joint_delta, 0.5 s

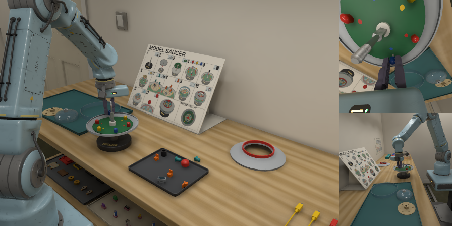R joints -36 25 -12 110 -12 58 -53, 466 192 105, -4 -6 -100, -86 50 0, 12. Torso joints 430. Base. Camera -133 -666 552, 67 62 -41, 68 -74 0

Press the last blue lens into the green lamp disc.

R507497504512514480497488
